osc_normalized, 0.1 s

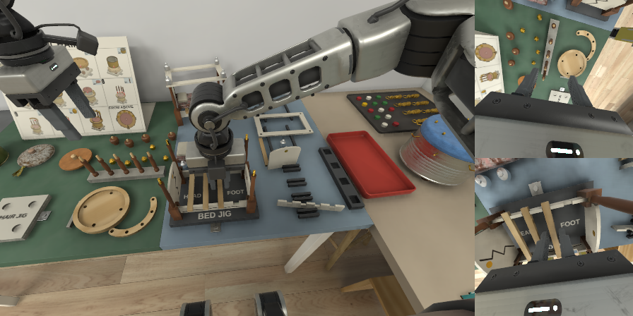R 374 5 64, 0 0 -100, -1 -100 0, 21. L 450 266 207, 0 0 -100, -100 1 0, 59. Base. Head -6 49. Camera 118 -9 443, 66 -7 -75, -11 -99 0

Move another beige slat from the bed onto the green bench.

[0.000, 0.000, 0.000, 0.000, 0.000, 0.000, 1.00, 0.000, 0.000, 0.000, 0.000, 0.000, 0.000, -0.08, 0.000, 0.000, 0.000, 0.000, 0.000]
